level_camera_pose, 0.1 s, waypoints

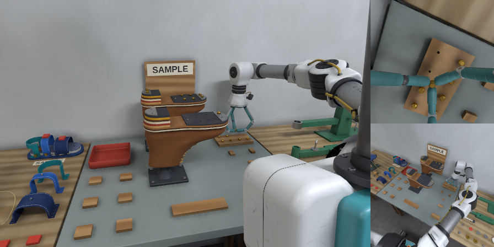R 227 462 984, 0 100 0, 9 0 -100, 9, tips 0 -11 167, 9 5 167, -10 5 167. Base. Camera 485, 0 38 93, 100 0 0
R557616496500600500509500400009t500500500i500500500m500500500 B500500500

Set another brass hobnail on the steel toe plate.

R552602483500600500510500400000t500502500i497498499m503498499 B500501500
